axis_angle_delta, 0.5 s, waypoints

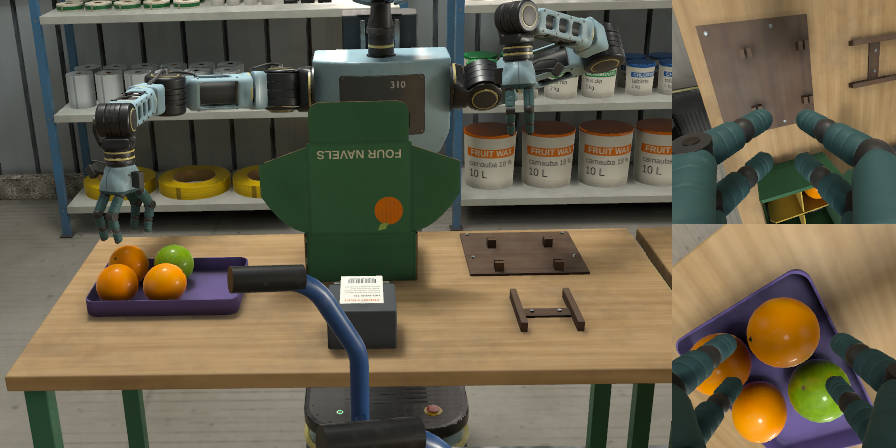R 508 -523 117, 10 0 -99, -86 50 -9, 66, tips 19 -41 131, 19 41 131, -19 41 131, -19 -41 131. L 375 274 271, 24 4 -97, 96 -15 23, 16, tips 19 16 131, 19 -16 131, -19 -16 131, -19 16 131. Base. Camera 2220 -49 792, -93 -3 -36, -2 100 -3

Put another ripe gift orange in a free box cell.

right position: -0.4 0.1 -1.6; rotation: -0.02 -1.00 0.08 6.0; gripper: 7.4; thumb: 0.0 -0.4 0.0; index: 0.0 0.4 0.0; middle: 0.0 0.4 0.0; ring: 0.0 -0.4 0.0
left position: 0.0 0.0 0.0; rotation: -0.76 -0.65 -0.02 0.1; gripper: 1.6; index: 0.0 0.0 0.0; middle: 0.0 0.0 0.0; ring: 0.0 0.1 0.0
base: 0.0 0.0 0.0
